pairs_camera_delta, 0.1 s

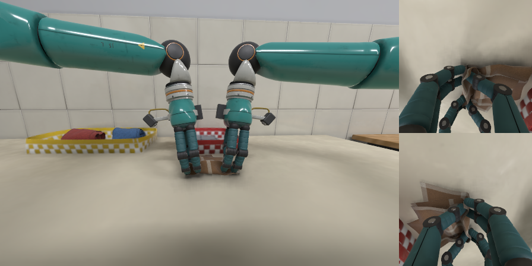R 67 73 306, -14 99 5, 4 5 -100, 0, tips 0 -7 146, 12 5 147, -12 6 148. L -17 76 300, 16 98 6, -4 -6 100, 0, tips 0 8 143, 12 -8 145, -12 -8 145. Base. Head -3 12. Camera 936, 0 -98 -21

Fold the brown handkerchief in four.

R: position x=+0 y=+2 z=-2 rotation rx=-0.1 ry=+0.1 rz=-0.1 grip=+1 thumb thumb_x=+0 thumb_y=+15 thumb_z=-7 index index_x=+0 index_y=-11 index_z=-5 middle middle_x=+0 middle_y=-13 middle_z=-6 | L: position x=+0 y=+2 z=-2 rotation rx=-0.1 ry=+0.0 rz=+0.0 thumb thumb_x=+0 thumb_y=-6 thumb_z=-3 index index_x=+0 index_y=+6 index_z=-2 middle middle_x=+0 middle_y=+6 middle_z=-2 | base forward=+0 left=+0 turn_left=+0.0
